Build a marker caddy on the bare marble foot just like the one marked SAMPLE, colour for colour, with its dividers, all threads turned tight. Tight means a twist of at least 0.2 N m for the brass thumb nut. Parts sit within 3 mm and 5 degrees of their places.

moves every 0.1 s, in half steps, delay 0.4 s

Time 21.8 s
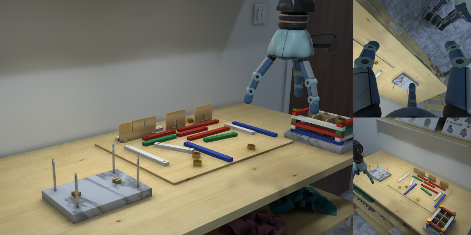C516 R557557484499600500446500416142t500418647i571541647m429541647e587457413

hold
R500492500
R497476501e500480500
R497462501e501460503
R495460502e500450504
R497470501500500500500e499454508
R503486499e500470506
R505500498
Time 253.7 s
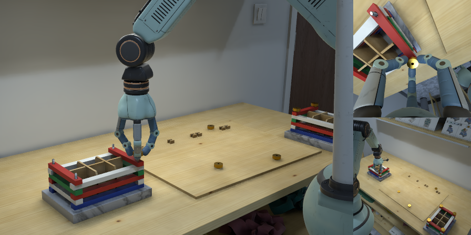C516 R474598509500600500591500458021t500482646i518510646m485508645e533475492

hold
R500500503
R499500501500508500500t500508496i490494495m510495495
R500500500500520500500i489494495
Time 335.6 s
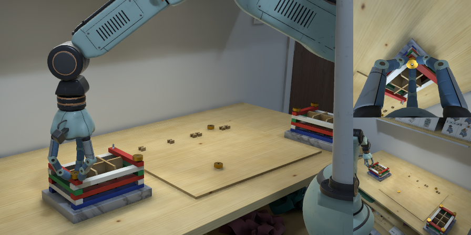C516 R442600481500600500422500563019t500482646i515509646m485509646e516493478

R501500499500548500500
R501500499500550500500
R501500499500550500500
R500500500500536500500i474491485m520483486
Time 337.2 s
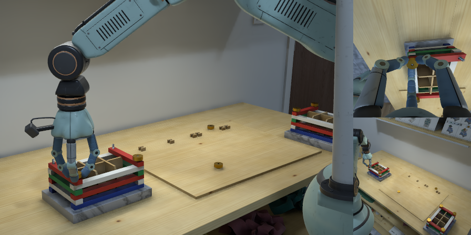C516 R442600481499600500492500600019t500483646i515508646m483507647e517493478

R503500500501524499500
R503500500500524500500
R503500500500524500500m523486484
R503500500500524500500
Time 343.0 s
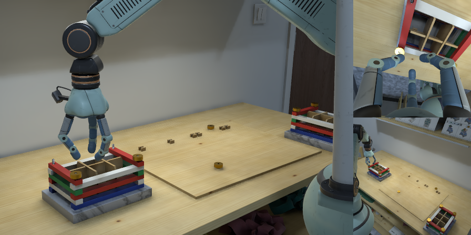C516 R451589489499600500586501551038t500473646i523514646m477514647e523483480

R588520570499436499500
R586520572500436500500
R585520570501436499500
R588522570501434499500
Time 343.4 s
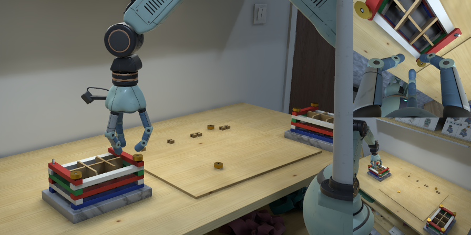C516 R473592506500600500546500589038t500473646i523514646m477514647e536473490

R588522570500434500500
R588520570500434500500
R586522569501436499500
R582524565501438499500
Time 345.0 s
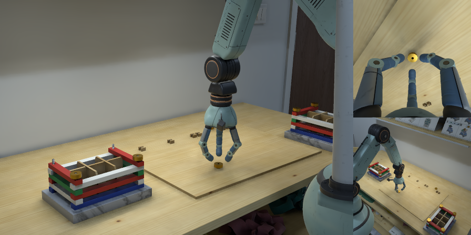C516 R529616552500600500418501557038t500473646i523514646m477514647e553476521

R496506502
R497510500501498501500
R499512501
R500510500
R500510500
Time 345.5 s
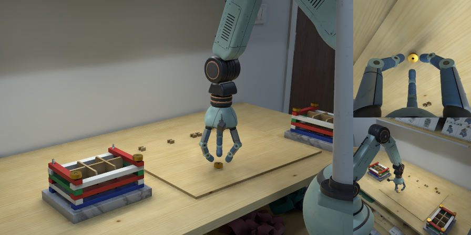C516 R529616552501600500418501557038t500473646i523514646m477514647e553477522

R500512500
R500512500
R500512500499500501500
R500510500
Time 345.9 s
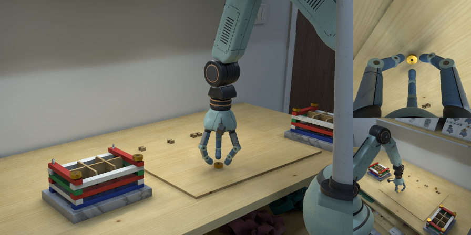C516 R529619552500600500417500556038t500473646i523514646m477514647e552478523

R500508500
hold
R500500500
hold
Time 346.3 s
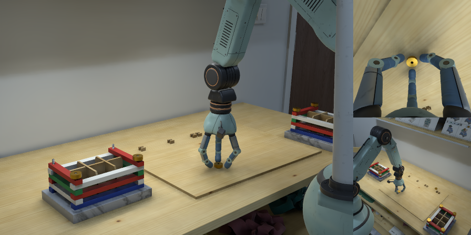C516 R529621552500600500417500556038t500473646i523514646m477514647e551480524

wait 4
Rt500506500i496498500m504497500
Rt500502500i499500500m501499500
Rt500504498i495497498m506497498
Rt500506498i492495497m509495497
Ri492495497m509495497
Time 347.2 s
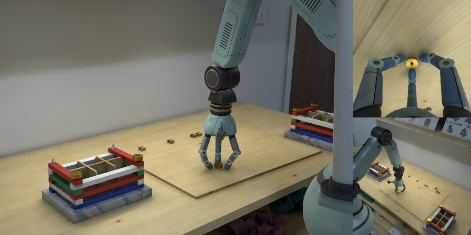C516 R529622552499600500417500556038t500473646i523514646m477513646e551481524

hold
R499496499t500504499i496497499
R497476497500498500500t500503499i497498499m502499499
R491456495500492500500t500502499i498498500m501500500
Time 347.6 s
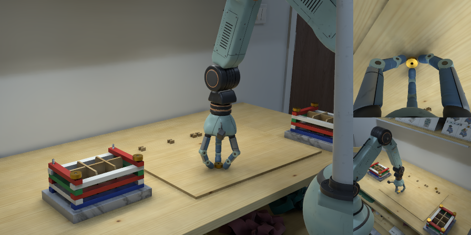C516 R529622552499600500417500556024t500479645i517510644m483510645e551481524

R470444485500474500500
R447444474500452500500m501499500
R424448463500432500500i497498499
R407456455500420500500t500503499i496498498m502498499
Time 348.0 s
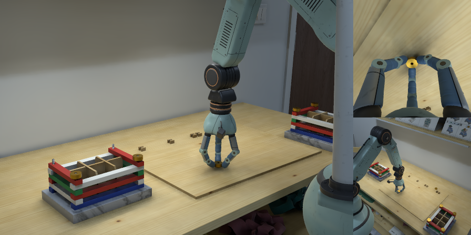C516 R528618552499600500416499555022t500480645i517510645m485509644e553477522

R400464451500412500500t500504499i495497498m503498499
R396470450500408500500m504497498
R394474449500410500500t500504499i495496498m505497498
R394476449500408500500t500505499
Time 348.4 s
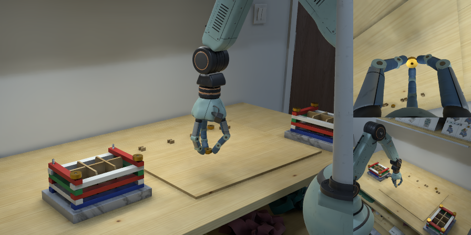C516 R518608546499600500403499525023t500480645i517510645m484509645e551472514

R397476448497408500500
R394476449497406500500t500505498
R397478448499410501500i494496497
R393476447499408501500
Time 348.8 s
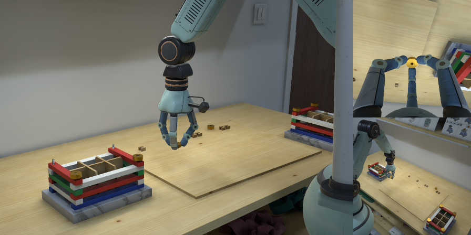C516 R495601535500600501409500458022t500480646i516510645m484509645e543473505

R396476450500408500500
R397478448499408501500
R398480450499412501500
R401482453499414501500
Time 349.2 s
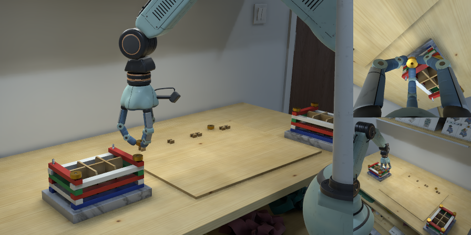C516 R472595524501600500458500409022t500480646i517510645m485509645e533478499

R406488454499416501500
R410494455500422503500
R421504461500432503500
R436516469499444501500
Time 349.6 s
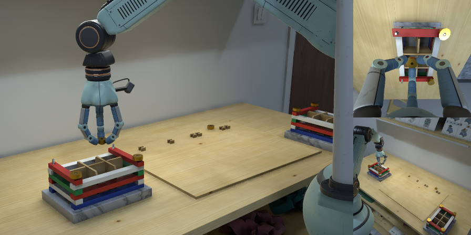C516 R446589511501600500535500406022t500480646i516510645m485509645e520492491

R460526481499464501500
R479530491500482503500
R491518497501494501500
R499508501500498500500
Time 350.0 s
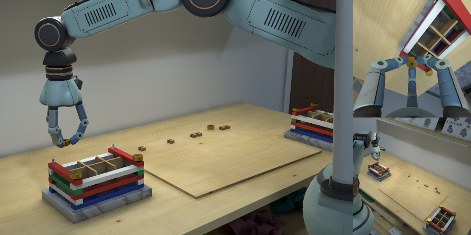C516 R430588503501600500576500435022t500480646i516510645m485509645e512506487

R499500501
hold
hold
R502502507500488500500
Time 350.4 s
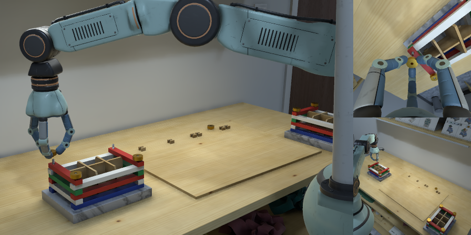C516 R424594500501600500587500450022t500480646i516510645m485509645e508519485

R505504513500474500500
R505506513499476501500
R502508510499482501500
hold
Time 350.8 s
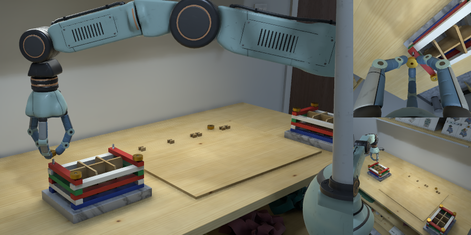C516 R424594500500600500587500452022t500480646i516510645m485509645e508519485

hold
hold
hold
R500502500m503498499
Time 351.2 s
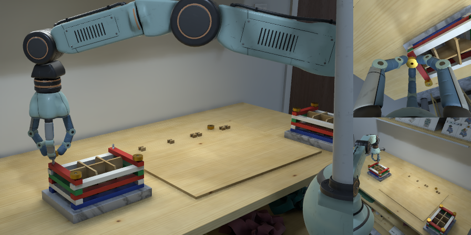C516 R424595502500600500594500466022t500480646i516510645m485509645e508518487

R500506500
R500508500
R500508500501498501500
R500508500
R500510500
hold
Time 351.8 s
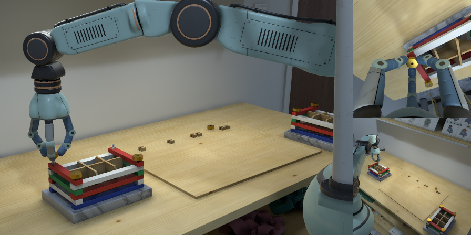C516 R424596502500600500594500466022t500480646i516510645m484509645e508519487

R500502500
Rt500503499i496497498
Rt500502499i497498499m502498499
hold
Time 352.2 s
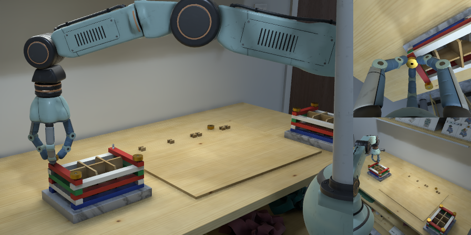C516 R424598502499600500594501467022t500481645i516510645m484510645e508519486

R500500500500506500500t500504499i495497498m504497498
R500500500500516500500t500504498i494496497m505496498
R501500501500544500500t500505498i493496497m506496497
R501500501501580499500t500505498
R501500501501602499500t500506498
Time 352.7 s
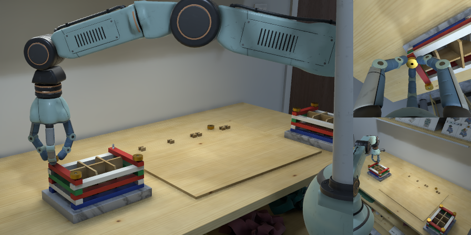C516 R424598502499600500594501467022t500480646i516510645m484510646e508518486

R501500501500608500500t500507497i492496496m508495496
R503500500500610500500t500508497i491495496m509494496
R503500500500610500500i490495495m510493495
R503500500500612500500
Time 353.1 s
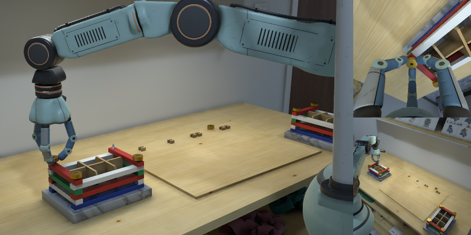C516 R424598502500600500578500437021t500481645i516509645m484510645e508519486

R504500501501610499500
R504500498501610499500
R504500498500610500500
R504500498501612501500
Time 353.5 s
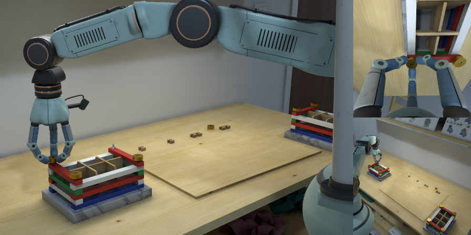C516 R424598502500600500506500400020t500481645i515509645m484510645e508519487

R504500498501610499500
R503500497500608500500
R503502497500610500500
R503500497500612500500
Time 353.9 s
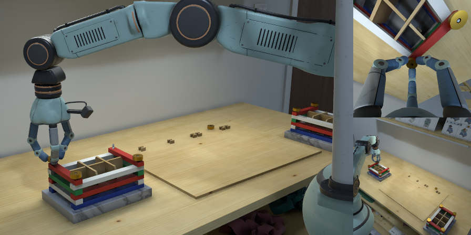C516 R424598502500600500430500428020t500482645i515510645m484510646e508518487

R503500497500610500500
R503502497500608500500t500505497m511491494
R503502497500610500500
R501500499500610500500
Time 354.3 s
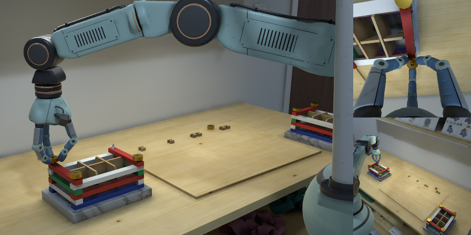C516 R424598502500600500400500504020t500483645i515510645m484511646e508518486

R500500497501610499500
R501500496501610499500
R501502496501610501500
R500500497501608501500
